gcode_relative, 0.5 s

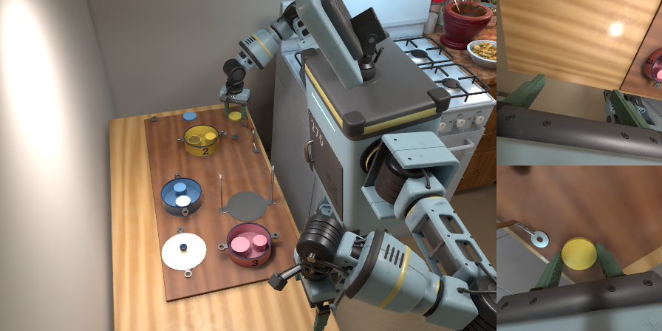R 228 -559 24, 0 1 -100, 89 -46 0, 55. L 277 421 265, -1 0 -100, 0 -100 0, 110. Base. Camera 514 839 1097, -17 -70 -69, -97 23 0

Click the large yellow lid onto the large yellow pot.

T1 G91 G1 X47.1 Y30.9 Z47.1 A0.3 B-0.1 C-10.7 S44.7
